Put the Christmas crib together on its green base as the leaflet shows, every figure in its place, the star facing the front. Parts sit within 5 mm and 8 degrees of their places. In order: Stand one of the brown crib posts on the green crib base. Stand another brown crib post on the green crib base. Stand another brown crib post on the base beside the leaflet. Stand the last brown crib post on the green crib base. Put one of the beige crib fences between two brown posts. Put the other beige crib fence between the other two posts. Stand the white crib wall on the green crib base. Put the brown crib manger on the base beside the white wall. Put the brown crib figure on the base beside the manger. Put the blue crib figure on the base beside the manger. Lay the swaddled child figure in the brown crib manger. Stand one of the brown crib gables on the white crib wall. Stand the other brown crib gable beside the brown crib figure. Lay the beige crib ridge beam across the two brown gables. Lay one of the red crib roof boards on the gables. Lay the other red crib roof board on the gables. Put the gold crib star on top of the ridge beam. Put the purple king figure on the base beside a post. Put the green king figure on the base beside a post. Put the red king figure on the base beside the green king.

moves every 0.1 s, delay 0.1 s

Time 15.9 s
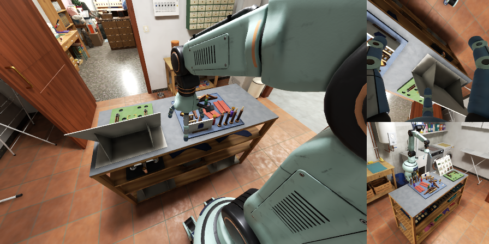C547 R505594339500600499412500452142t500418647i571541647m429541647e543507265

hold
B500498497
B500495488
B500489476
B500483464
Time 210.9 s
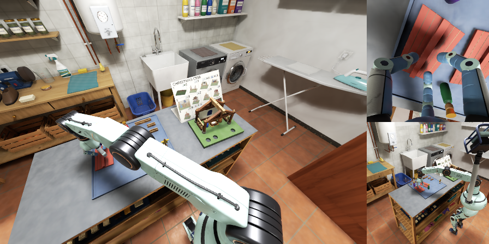C547 R387654337498600501590501544038t500473647i523514647m476514647e466580300

hold
R500500501
hold
R500500501
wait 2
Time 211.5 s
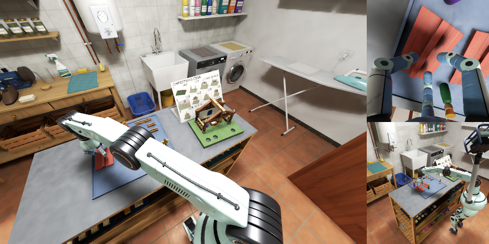C547 R387654338498600501590501544038t500473647i523514647m476514647e466580300

R500508499
R500516499499501501500
R500517500
R500514500
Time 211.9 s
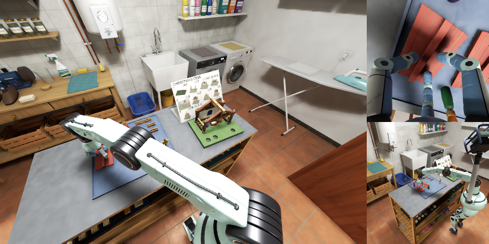C547 R387657338498600501590502543038t500473647i523514647m476514647e466581300

R500508499
R499502500
hold
R500501500
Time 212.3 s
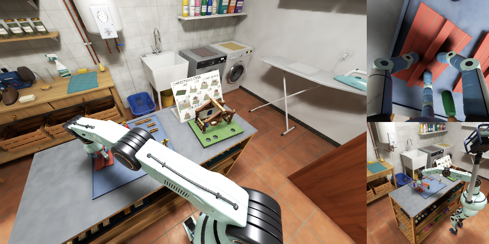C547 R387661338497600500590502543038t500473647i523514647m476514647e465582301

hold
hold
Rt500506500i495497500m505497500
Rt500512500i490494500m510494500
Rt500512500i490494500m510494500
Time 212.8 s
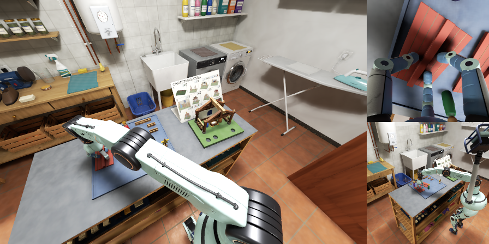C547 R387661338497600500590502543036t500474647i522513647m477513647e465582301

Rt500503499i498498499m503498499
Rt500502498i498498498m502499498
Rt500505496i494496495m505496496
R500499500t500506497m506496496
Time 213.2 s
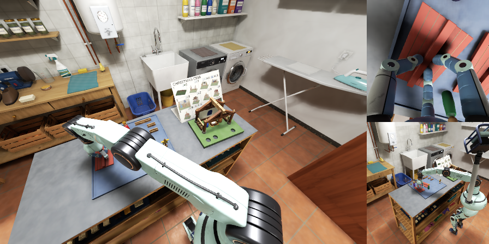C547 R387661338497600500590502543020t500481647i515509646m485509646e465582301

R500492500t500507497i494495497m506496497
R500484500i497495499m504496499
R500479500i496496498m504496498
R500479500
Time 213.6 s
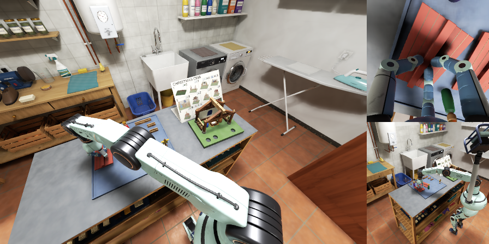C547 R387659338497600500590503543015t500482646i511508644m488508644e466580300

R500488500
hold
hold
R500485500
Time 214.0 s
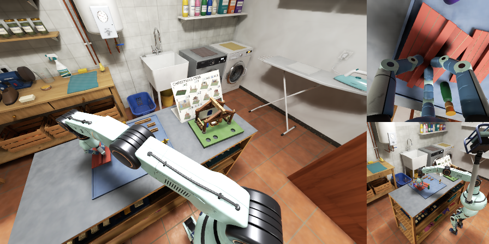C547 R387652338497600500590503543014t500482646i510508644m489508644e466578300

R502470501
R512461505501500499500
R525460510501500497500
R540469515501500496500
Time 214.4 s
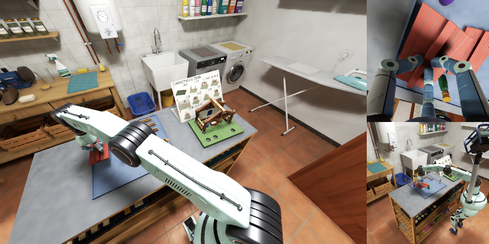C547 R389642339497600501590502543014t500482646i510508644m489508644e468572300

R550484518502500496500
R555489521502500495500
R556490521502500495500
R555491521502501495500
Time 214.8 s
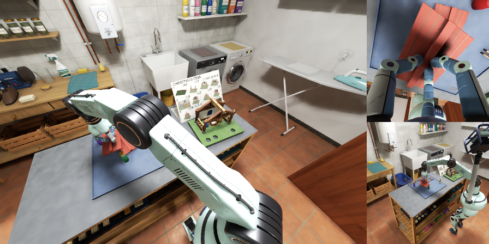C547 R409632346503600504590496543014t500482646i510508644m489508644e481551302

R555491521502501494500
R555491522502500494500
R555491521502500495500t500507497i498495498
R556490522502500495500
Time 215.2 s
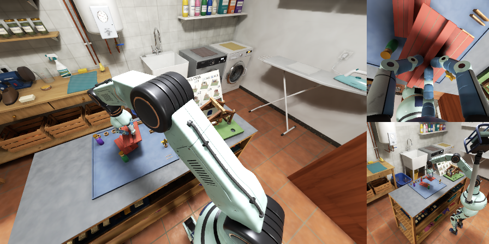C547 R434629356510599507590488542014t500482646i510508644m489508644e493538303

R556490521502500494500
R555491521502501494500i497496498
R555491522502501494500
R554491522502500495500
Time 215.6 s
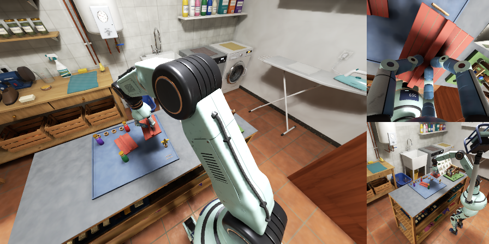C547 R459625365517598510589480541014t500482646i510508644m490508644e505530303

R555491521503500495500
R555491521503500495500
R555491522502500494500
R555491522502501494500
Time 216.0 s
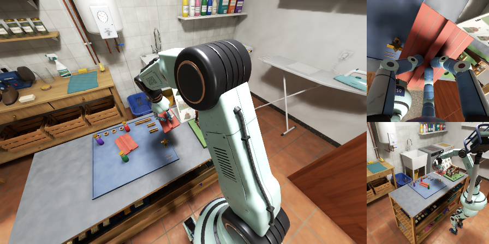C547 R483621375523596513588473540013t500482646i510508644m490508644e516525303

R554491521503501495500
R556491521503500495500
R555490521502500495500
R554491522502500494500
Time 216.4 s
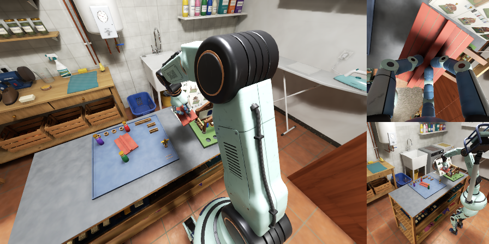C547 R508617384530594516586466539013t500482646i510508644m490508644e524522304

R554491522503500494500
R553491521503501495500
R548493518502501496500
R534504513502500497500
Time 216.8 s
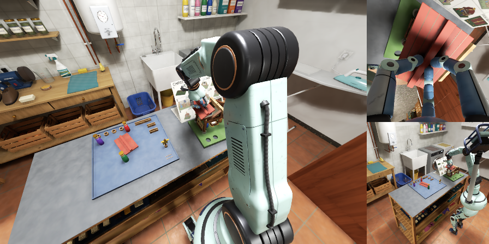C547 R532613394537591519583458537013t500482646i510508644m490508644e531521306

R519514508501500497500
R507512504
R501504501
hold
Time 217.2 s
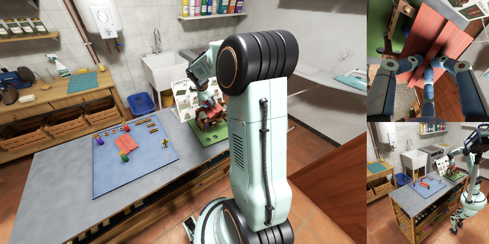C547 R542617397540589519582455536013t500482646i510508644m490508644e533523309

hold
hold
hold
R500501500501500500500
R500504500501500501500
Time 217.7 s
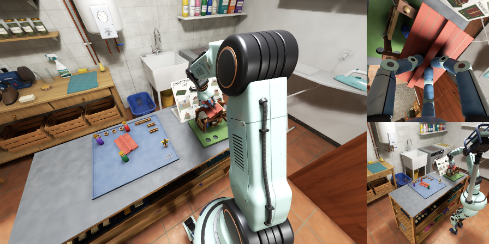C547 R542616397541589520582455536013t500482646i510508644m490508644e533523309

R499505499
R499505500
R500505500
R500506500
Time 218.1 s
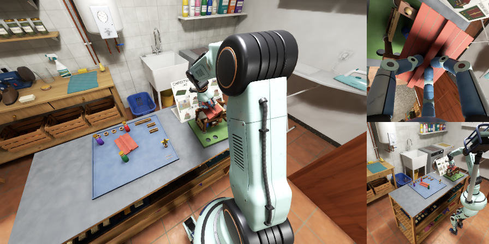C547 R542618397540589520582455536013t500482646i510508644m490508644e533523309

R500506500
R499505500
R499505499
R499506499
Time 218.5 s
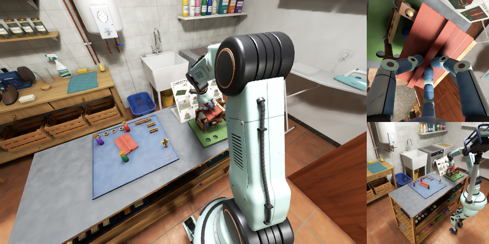C547 R542621398540589520582455536013t500482646i510508644m490508644e533524310

R500506500
R500504500
hold
hold
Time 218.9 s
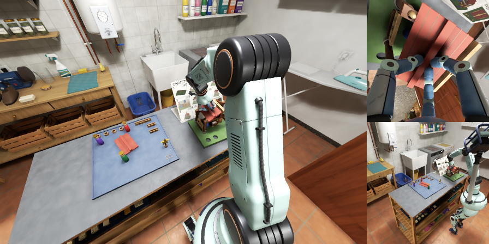C547 R542623397540589520582455536013t500482646i510508644m490508644e533524311

R500500500
hold
Rt500504499i498498499m502498499
Rt500501500i500499500m500499500
Rt500498500i502501500m498501500
R500501500t500496499i504502500m496502500
Rt500493500i508504501m492504501
Rt500494500i510504502m491504502
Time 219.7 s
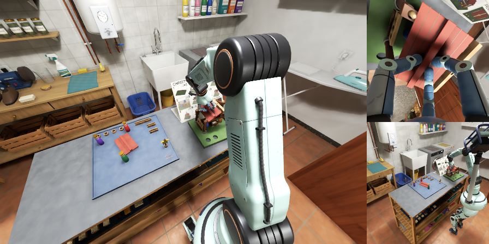C547 R541623397540589520582455536020t500479646i512510644m487510644e532524311

Rt500496501i508503502m492503502
Ri505502502m492502503
R499496499i503501501m492502502
R496485498m492502503
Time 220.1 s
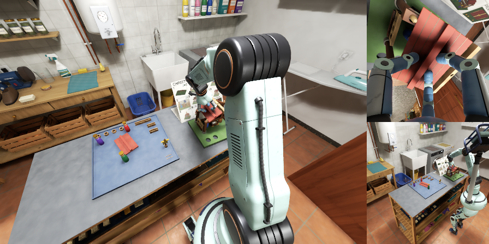C547 R541623397540589521582455536034t500473647i521513646m481512645e533524311

R490479496499496500500m497501501
R479484493494487499500i501500500m501500500
R469493490490479498500
R462504490488474498500
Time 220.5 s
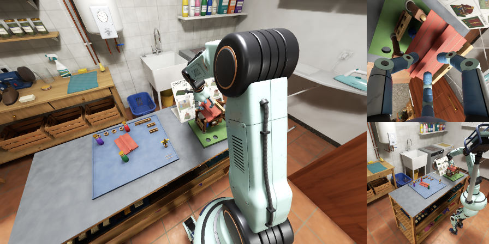C547 R534616395538590521576457549039t500473647i523514646m475514647e532522307

R459511489486472498500m501500500
R459513489487471498500
R459513488488470499500
R459513488488470499500
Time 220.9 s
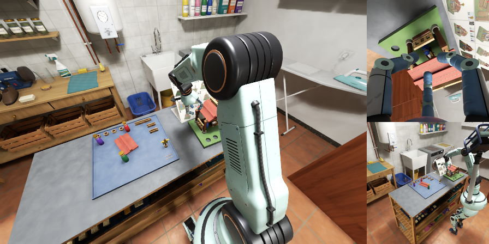C547 R519620390533592518550466580038t500473647i523513646m476514647e527523307

R459513488488470499500
R459513488488470499500
R459512488489470500500
R459513489490470500500
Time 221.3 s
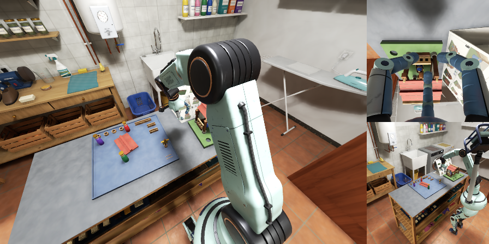C547 R498626384527595515501484599038t500473647i523514646m476514647e520526308

R459513489490469500500
R459513488491469500500
R459512488492469501500
R459512488492469501500
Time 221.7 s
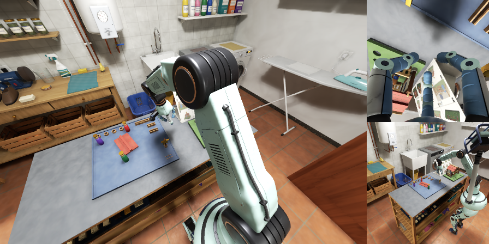C547 R482631379522597512461497592038t500473647i523514646m476514647e513530309

R460513488492469501500
R459513489492469501500
R458513489493468501500
R458513488494468502500
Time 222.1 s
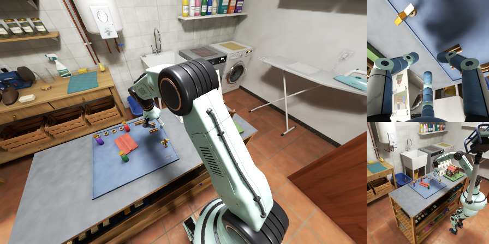C547 R461638374515598509419507559038t500473647i523514646m476514647e505535311

R460513488494469502500
R459513488495468502500
R458513488495468502500
R458513488496468502500
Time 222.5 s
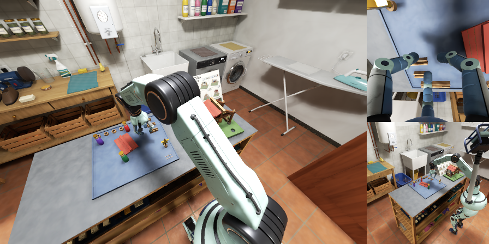C547 R443643368509599506401508514038t500473647i523514646m476514647e496543311

R459513488496468503500
R460513489497468503500
R459513489497468503500
R460513488498469504500
